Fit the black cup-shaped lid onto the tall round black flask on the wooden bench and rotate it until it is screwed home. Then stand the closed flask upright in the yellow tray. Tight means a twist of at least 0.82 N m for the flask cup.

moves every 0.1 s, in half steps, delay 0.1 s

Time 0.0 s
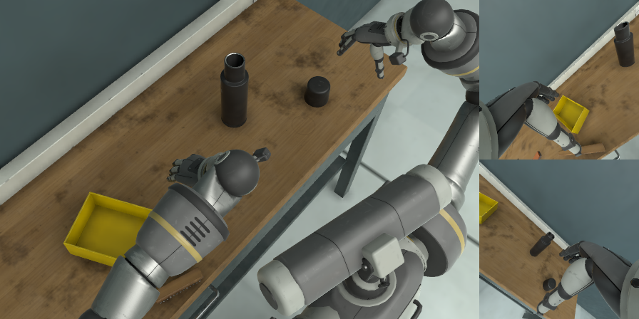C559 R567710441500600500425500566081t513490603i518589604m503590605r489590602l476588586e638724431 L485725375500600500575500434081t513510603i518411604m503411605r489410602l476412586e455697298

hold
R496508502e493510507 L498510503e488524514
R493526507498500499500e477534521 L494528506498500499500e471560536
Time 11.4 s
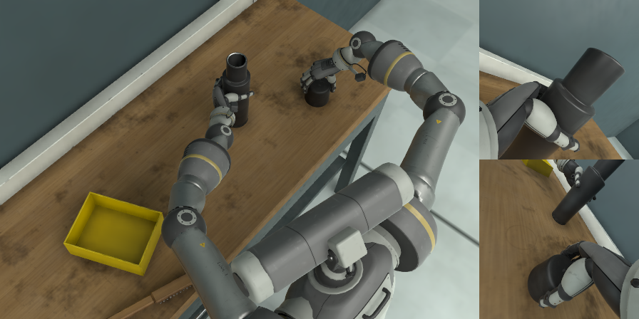C559 R564811504500600500400500498069t513497605i518578605m503579605r489574602l477575592e626754442 L504786488567521571573500431073t512505604i518414605m503424605r489421602l477418589e475759367

Lt502461498i500519502m500511498r500505500l500503501
Li500516502r500506500l500504502
Li500514502l500505502
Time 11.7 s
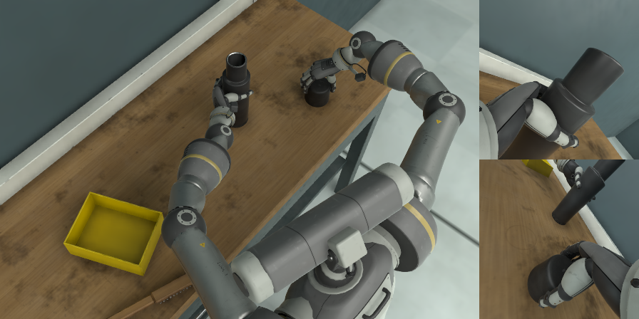C559 R564811504500600500400500498068t513497605i518578605m503578605r489574602l477574592e626754442 L504786488567521571573500431067t513501605i518419606m503424605r489422602l477419589e475759367

hold
R500496500
R500486500 Lt500465498i500515502m500512499r501507500l500502501
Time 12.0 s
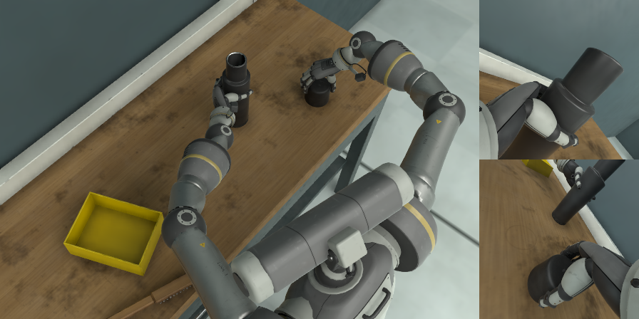C559 R564811504500600500400500498068t513497605i518578605m503578605r489574602l477574592e626754442 L504786488567521571573500431067t513500605i517418606m503424605r489422602l477420590e475760367

R497470498t499508501i499494500 L500498500
R494454494 L500492500
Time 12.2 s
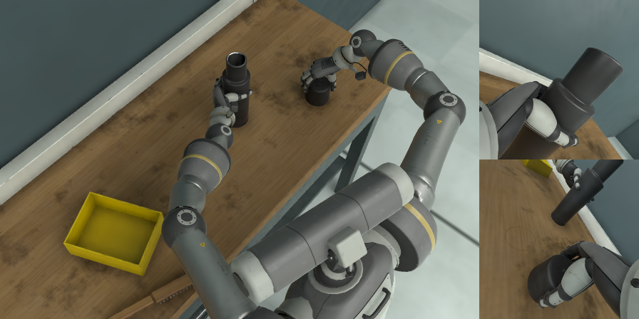C559 R564809504500600500400500498068t513497605i518577605m503578605r489574602l477574592e626754442 L504786488567521571573500431067t513500605i517418606m503424605r489422602l477420590e475760367

R485440483501500503500 L500484500
R474432471501500506500 L498474496
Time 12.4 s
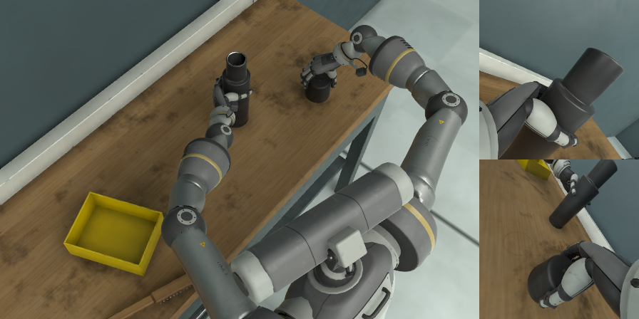C559 R563803503500600500400500498068t513497605i518577605m503578605r489574602l477574592e627753441 L504786488567521571573500431066t513500605i517419606m503424606r490422602l477420590e474759367

R463432459504492508500 L493470488501500503500
R450436448506480509500 L486470481501502506500
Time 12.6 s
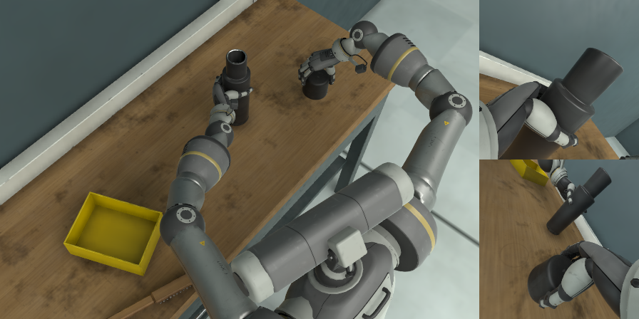C559 R559796500497600501400497497068t513497605i518577605m503578605r489574602l477574592e629752440 L504783487567521571573500431066t513500605i517419606m503424606r490423602l477420590e474756367

R445438442505462511500 L478476471503502509500
R441440440508446510500 L470482461504504512500
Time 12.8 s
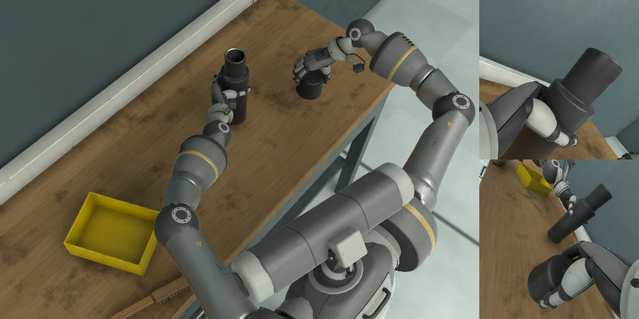C559 R554789494493600503401494487068t513497605i518577605m503578605r489574602l477574592e630751439 L502780485567522571572503431066t513500605i517419606m503424606r490423602l477420590e471753366

R441440440512432508500e466490523 L467486456503506514500t499465498i501514502r500507500
R441440440514424507500 L464486452505504515500e452478461
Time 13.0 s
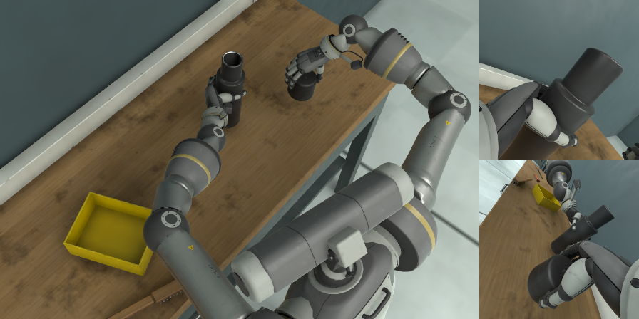C559 R547782487489599504407491465068t513497605i518577605m503578605r489574602l477574592e628751441 L499778480567524570571507430066t513500605i517419606m503424606r490423602l477420590e467750362

R441438440516420508500 L464488450505504515500e457472460
R443440438516418505500 L465488451505506515500e463468459
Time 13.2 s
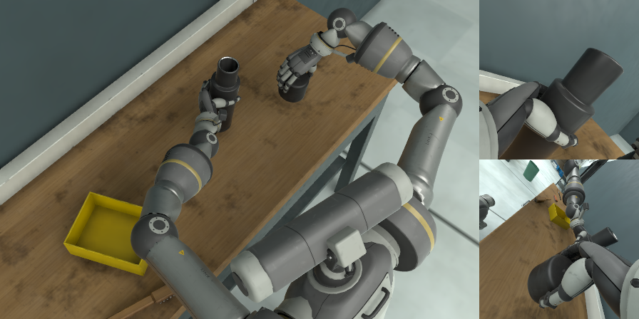C559 R541775480485599507422492438068t513497605i518577605m503578605r489574602l477574592e623749444 L495777475567527570569512429066t512500605i517419606m503424606r489423602l477420590e461748358

R444438439518418505500 L465488451505506515500e464476457
R443442441521420504500 L464492450505506515500e462488453
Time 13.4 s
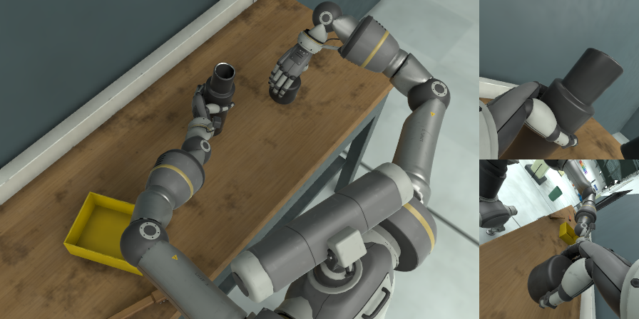C559 R534768473480598508445495416068t513497605i518577605m503578605r489574602l477574592e616748447 L491776470566530569567518428066t512500605i517419606m503424606r489423602l477420590e457744353

R441440440524420504500 L464490450506506516500e463492451
R443440438525420502500 L464490450505506515500e467484452
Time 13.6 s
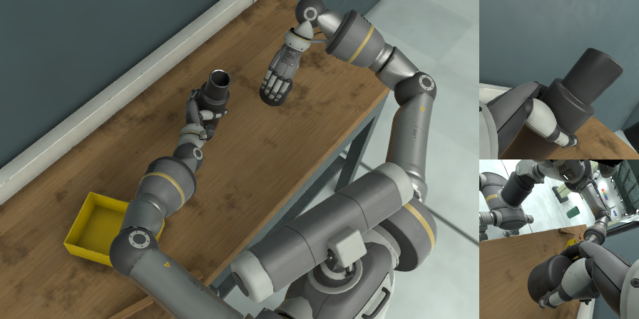C559 R528762467476597509473502404068t513497605i518577605m503578605r489574602l477574592e607745450 L487775464566532568564523427066t512500605i517419606m503424606r489423602l477420590e453743348

R443440438528422502500 L464488450505504515500e472482452
R444440439529422500500t499507501r501497500 L467488449505504515500e471490450
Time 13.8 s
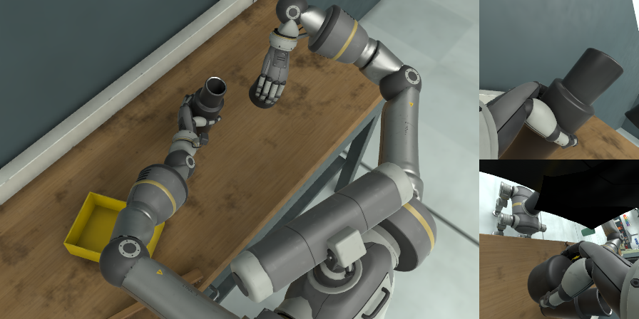C559 R522755460472595511504512401068t513497605i518577605m503578605r489574602l477574592e598742452 L483774458565535567561528426066t512500605i517419606m503424606r489423602l477420590e449741343

R443440438531422501500e415440494 L469490453505506515500e473498451
R441440440531424501500e428418481 L470492459504506512500
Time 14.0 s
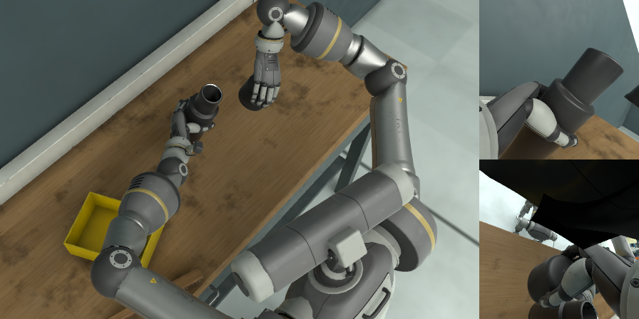C559 R515749453468594512533523408068t513497604i518577605m503578605r490574602l477574592e588737452 L479773453564537567558532426066t512500605i517419606m503424606r489423602l477420590e446740337

R442444443535424502500e436404470 L476490467503504509500
R440450446539424502500e439410462 L487494477503502507500
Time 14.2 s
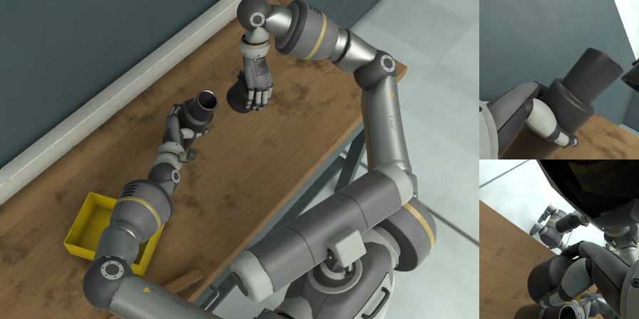C559 R509742447463592514557534425068t512496604i518577605m503578605r490574602l477574592e580728450 L476773449564539566556536425066t512500605i517419606m503424606r489423602l477420590e443740332

R440462456540430505500e450428462 L493496488t498465498i501513502
R445474466539438506500e460450469 L498498496
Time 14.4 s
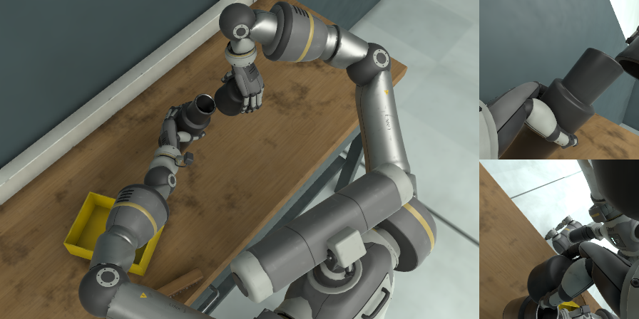C559 R502737441458589517575544451068t512496604i518577605m503578605r490574602l477574592e573718446 L475772447563540566554538425066t512500605i517419606m503424606r489423602l477420590e442741329

R457486479535448509500e473476482
R468492486528462509500e489488491
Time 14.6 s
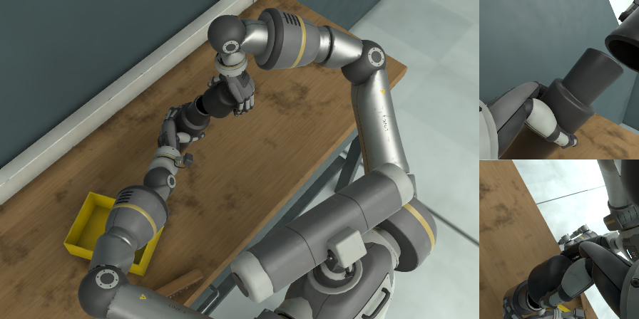C559 R496734438452585519582552476068t512496604i518577605m503578605r490574602l477574592e569712443 L475772446564540566554538425066t512500605i518419606m503424606r489423602l477419590e442741328

R483496493519476508500
hold
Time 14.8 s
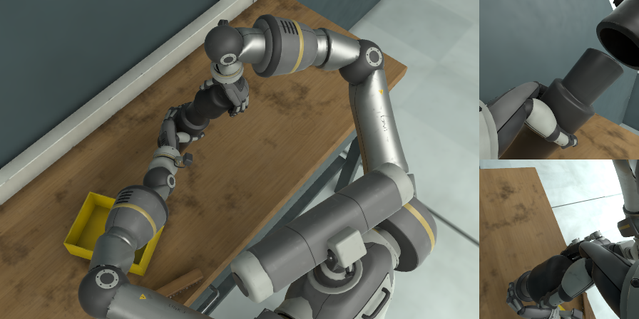C559 R493734437446582520582556491068t512496604i518577605m503578605r490574602l477574592e567711441 L475772446563540566554538425066t512500605i518419606m503424606r489423602l477419590e442741328

R500500500502498501500
R500500500
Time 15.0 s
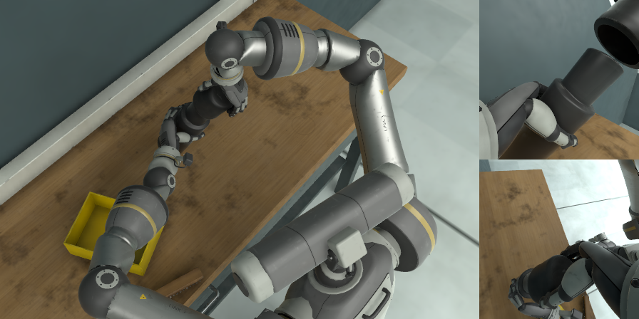C559 R492734437445581521582557494068t512496604i518577605m503578605r490574602l477574592e567710441 L475772446563540566555538425066t512500605i518419606m503424606r489423602l477419590e442741328

hold
R501502503498500499500
R502510511
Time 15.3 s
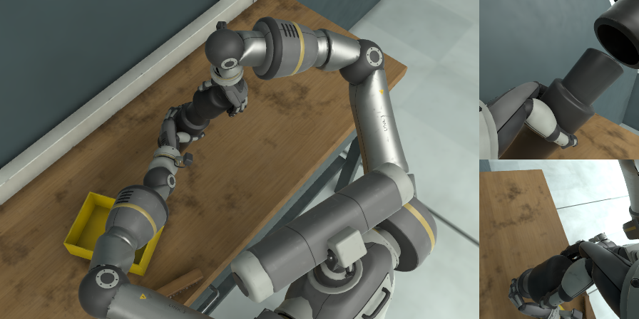C559 R492734437445581521582557494068t512496604i518577605m503578605r490574602l477574592e567710441 L475772446564540566555538425066t512500605i518419606m503424606r489423602l477419590e442741328

R500516514497500498500
R497518508
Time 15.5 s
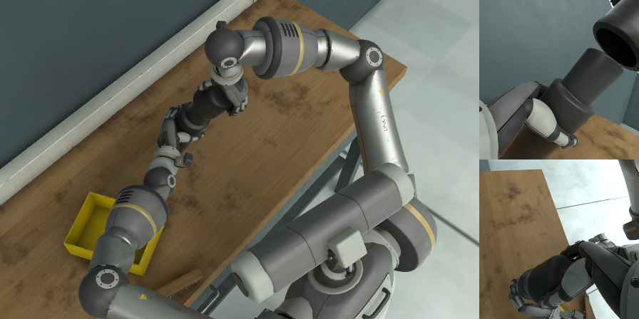C559 R492735438446581520582556494068t512496604i518577605m503578605r490574602l477574592e567711442 L475772446564540566555538425066t512500605i518419606m503424606r489423602l477419590e442741328

R493514503 Li501512502r500507501
R491510503499500497500
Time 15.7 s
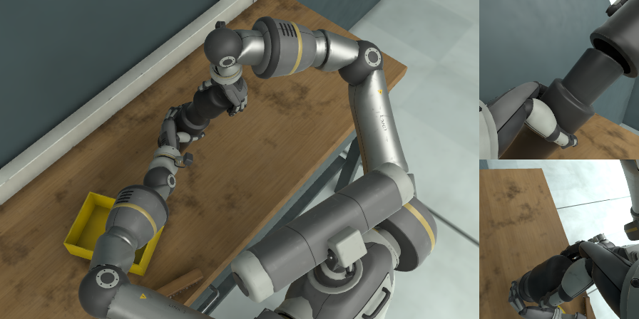C559 R492737439446582519583556493068t512496604i518577605m503578605r490574602l477574592e567712442 L475772446564540566555538425066t512500605i518419606m503424606r489423602l477419590e442741328

R487508506498500489500
R482508505493500478500e459488482
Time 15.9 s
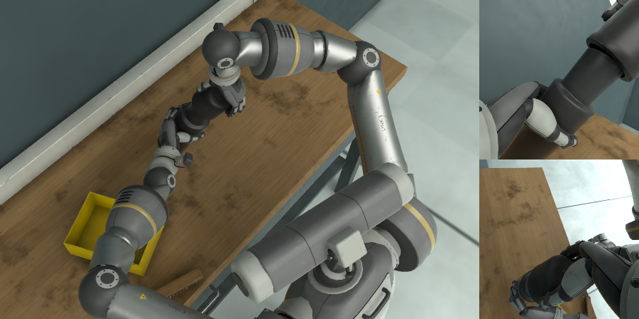C559 R491738439447583519583555493068t512496604i518577605m503578605r490574602l477574592e566713442 L475772446563540566555538425067t512500605i518418606m503424606r489422603l477419590e442741328

R483504503493500478500e463486480
Re484488487
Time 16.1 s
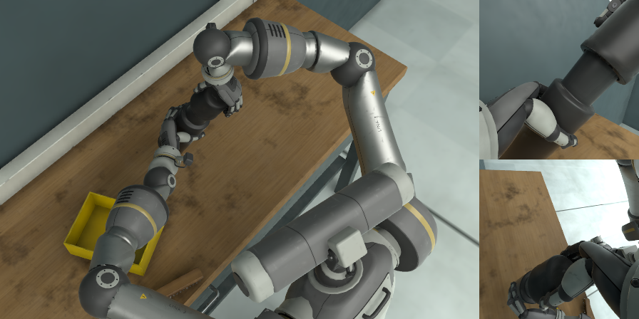C559 R489739440454587517587548492068t512496604i518577605m503578605r490574602l477574592e561712441 L475772446564540566555538425067t512500605i518418606m503424606r489422603l477419590e442741328

hold
hold
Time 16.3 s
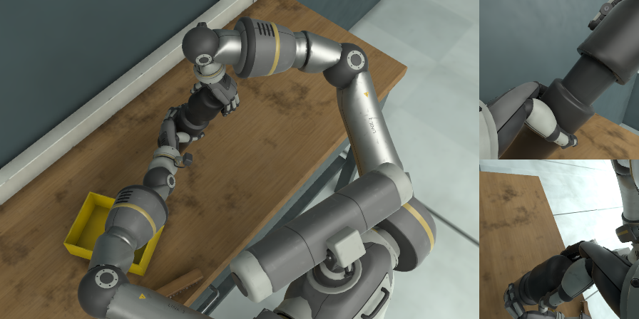C559 R488739440458589516589544491068t512496604i518577605m503578605r490574602l477574592e559711439 L475772446564540566555538425067t512500605i518418606m503424606r489422603l477419590e442741328

R500500500
R497504501499500497500t500517502i500489501m501494500r500497500
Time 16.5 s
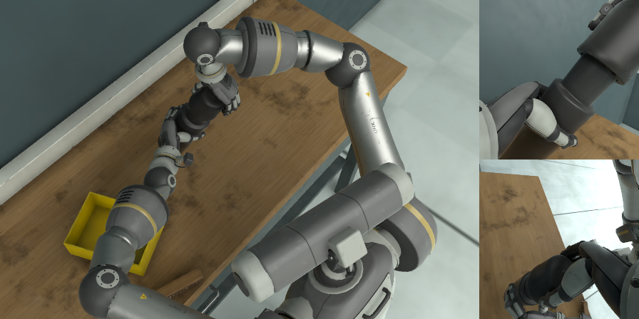C559 R489739440457589516589544491068t512496604i518577605m503578605r490574602l477574592e559710439 L475772446563540566554538425067t512500605i518418606m503424606r489422603l477419590e442741328

R494510501498500496500t501531500i499483500m501491499r500495500
R489520502498500496500t502537498i499479499m501489499r500494500
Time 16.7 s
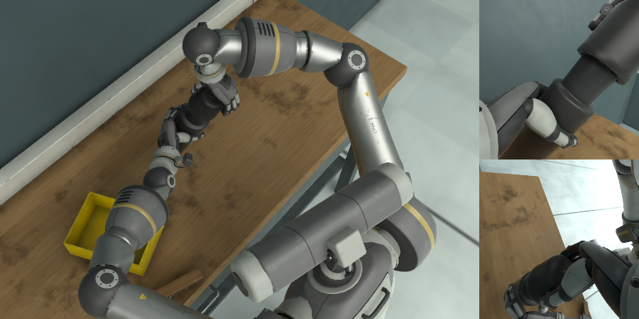C559 R488740440458589516590543491068t512497605i518577605m503578605r490574602l477574592e559710439 L475772446564540566555538425067t512500605i518418606m503424606r489422603l477419590e442741328

R485530505499500497500t501537497i499478498m500488498l500499500
R484534506499500497500m500487498e486510500
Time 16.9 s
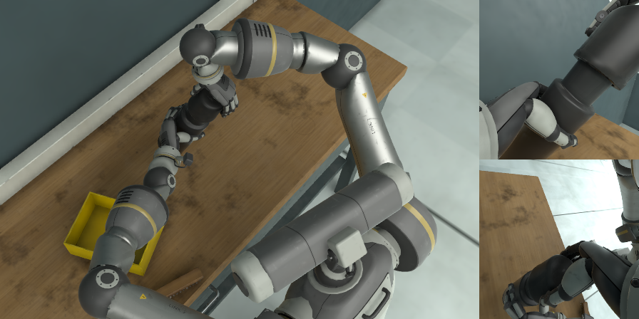C559 R487741440459590515590542491066t513498605i518577606m504578605r489574602l477574592e557712439 L475772446563540566555538425067t512500605i518418606m503424606r489422603l477419590e442741328

R487528506t501535497r501493500 Li501511502r501506500l499502501
R492520502
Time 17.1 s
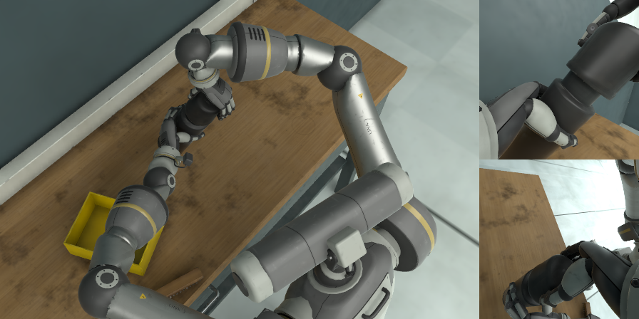C559 R485746441461591515591541491065t513499605i518577605m503578605r489574602l477573592e555713439 L475772446564540566555538425067t512500605i518418606m503424606r489422603l477419590e442741328

R494514501
R497508501
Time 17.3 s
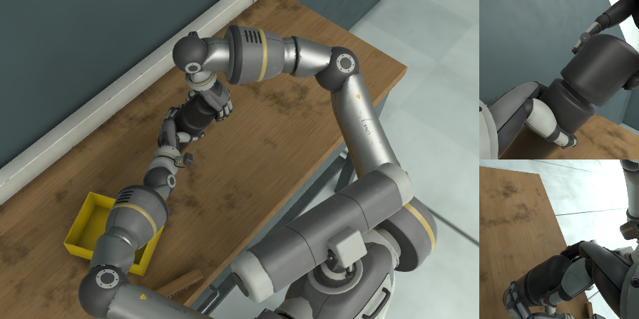C559 R484748442461591515591541491065t513499605i518576605m503578605r489573602l477573592e554714439 L475772446563540566554538425067t512500605i518418606m503424606r489422603l476419590e442741328

hold
hold
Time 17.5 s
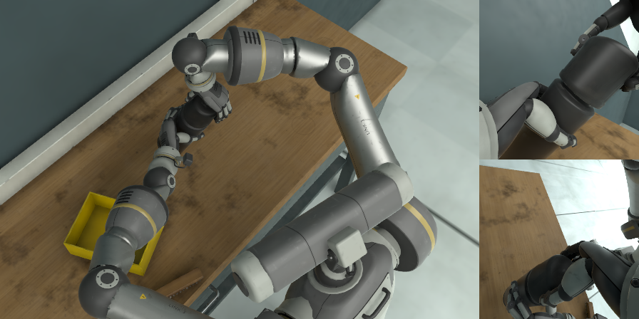C559 R484749442461591515591541491065t513499605i518576605m503577605r489573602l477573592e554714439 L475773446564540566555537425067t511500605i518418606m503424606r489422603l476419589e442741328

R500500500493516503500 L501494498502496501500
R500502500485534505500 L501496498504492501500
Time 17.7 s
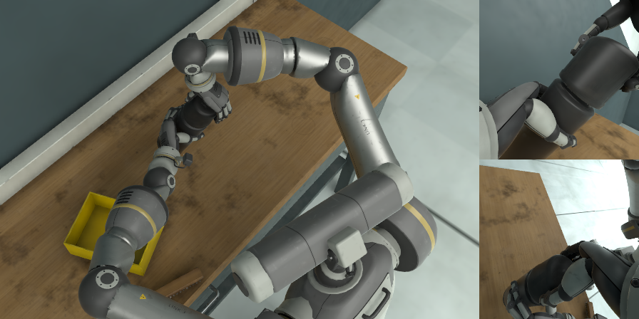C559 R484749442461591515591541491065t513499605i518576605m503577605r489573602l477573592e554714439 L475772446564540566555538425067t511500605i518418606m503424606r489422603l476419589e442742328

R503502499476552508500e509510508 L503496499506490499500t501465498m501512499l501503501
R503504499468568512500 L503496499506486499500
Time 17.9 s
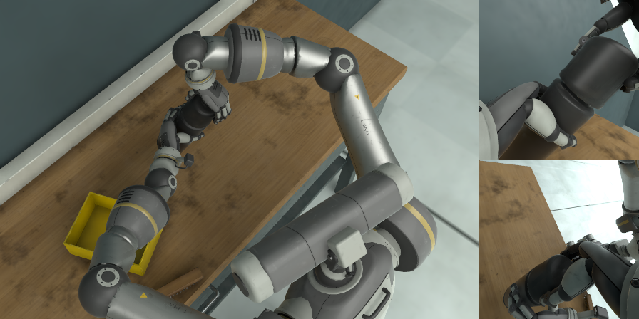C559 R484748442461591515588542478065t513499605i518576605m503577605r489573602l477573592e554715440 L475772446562538569557538427067t511500605i518418606m503424606r489422603l476419589e442740329

R503502499464582515500e532518521 L501496498507482500500
R504504498460590514500 L500498500510480499500t502465499r500507501l500501500
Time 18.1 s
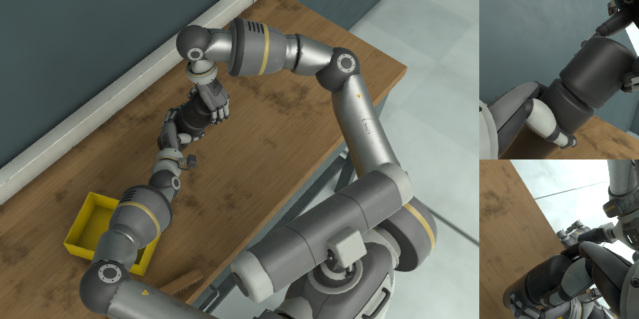C559 R484749441460591514578541453065t513499605i518576605m503578605r489573602l477573592e556717441 L475772446559536572561539431067t510500605i518417606m503424606r489422603l476419590e443738330

R502504497457594515500e559524527 L500498500511478498500l500504502
R502502497456594516500 L501496498509478497500
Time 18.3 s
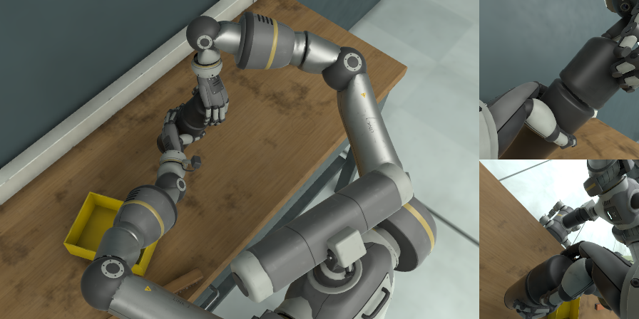C559 R484749441460591514555536424065t513499605i518576605m503577605r489573602l477573592e561719444 L474772447554533578566541437067t511500605i518417606m503424606r489422603l477420589e444737331

R503500495457594517500e581524522 L502496497508478498500t503464498r500505500
R501502496458594516500 L501498498508478498500l500502501
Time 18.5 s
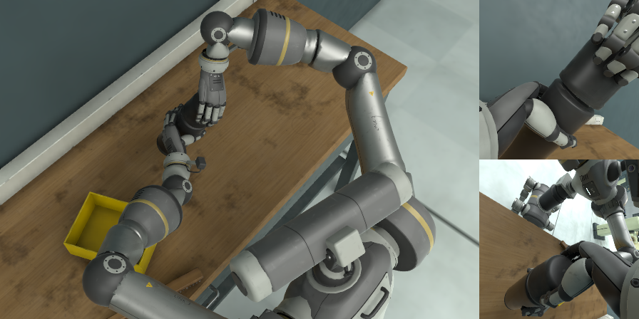C559 R484749441460590514522524406065t513499605i518576605m503577605r489573602l477573592e568722447 L474772447548529583571542444068t510501605i518418606m503424606r489422603l476419590e445736333

R499504497457594515500e586520511 L500498500509478497500
R499504497456594516500 L500500500509480497500e513496523
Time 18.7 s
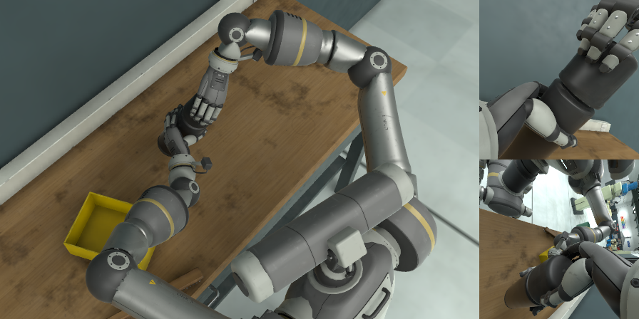C559 R485749440459590514486509401065t512499605i518576605m503578605r489573602l477573592e577724449 L474772447541526587576543452067t511500605i518418606m503424606r489422603l476419590e446736335

R499502497458592516500 L501498498509480497500e520486528
R499500497461588515500 L499496497508480498500
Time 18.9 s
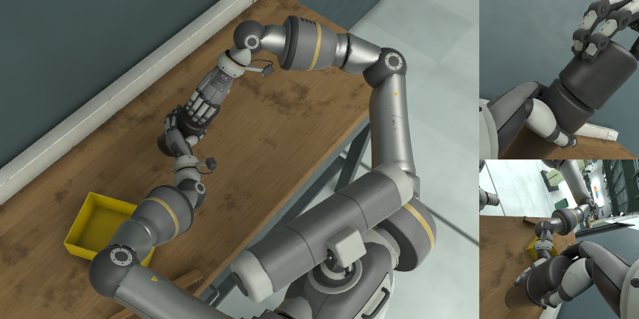C559 R484750440459590513453492412065t512499605i518576605m503578605r489573602l477573592e587726450 L474772447534522591580544459067t511500605i518418606m503424606r489422603l476419589e447737337

R498500496467574514500 L499496497507484497500
R497504498475560510500 L498498499505486496500
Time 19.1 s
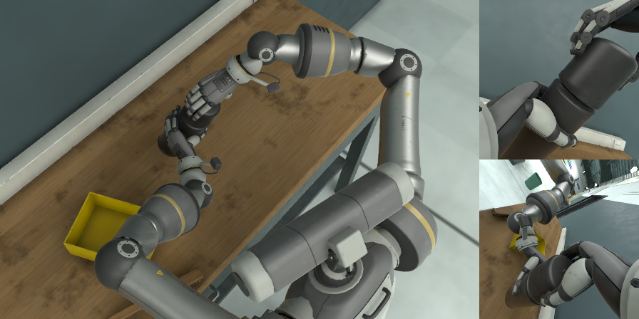C559 R484749440458590514428477435065t512499605i518576605m503578605r489574602l477573592e594725449 L474771447528519594583545467067t512500605i518418606m503424606r489422603l476419589e449736340

R498504499478552507500e524462482 L498498499504488498500
R501500498478548507500e518464481 L501496498504488501500
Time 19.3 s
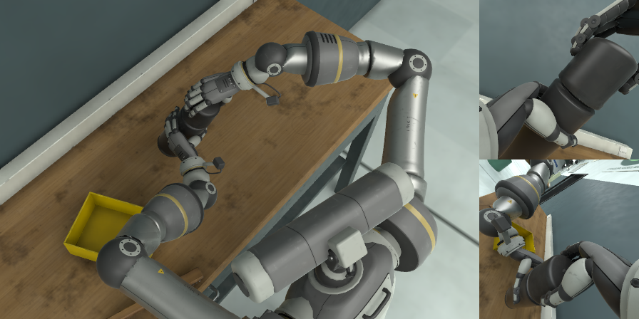C559 R484749439458590514419469451065t512499605i518576605m503578605r489574602l477573592e598723448 L474772447524517595585544471067t511500605i518418606m503424606r489422603l476419589e449737341

R502500497478548507500e509480489 L501494498506488499500
R498506499478548505500e502502501 L499502502504490498500
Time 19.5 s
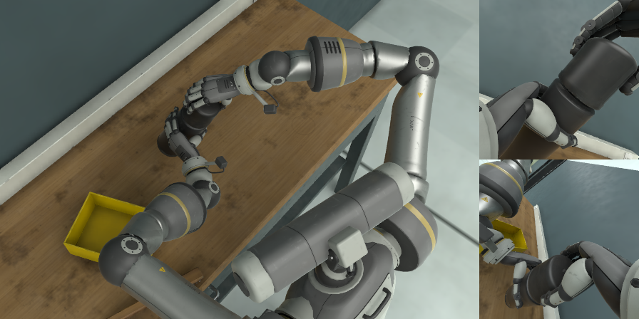C559 R484749439457589514411462474065t512499605i518576605m503578605r489574602l477573592e600719445 L474771447519514597586545476067t512500605i518417606m503424606r489422603l476419589e450738342

R497502501480546506500e496514509 L497498501504490498500
R498500499478550507500e487524513 L501496498504488498500e504502505
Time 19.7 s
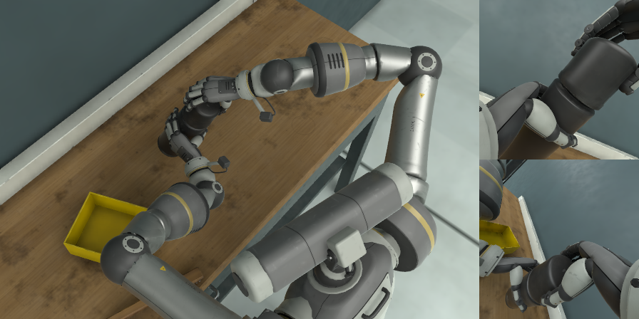C559 R483749439458590514409458493065t512499605i518576605m503578605r489574602l477573592e600719445 L473772447516513598588544480067t511500605i518418606m503424606r489422603l476419589e450740344

R498500499472564510500e472532517 L501494498506486499500
R497502501466578511500 L499498502507484497500
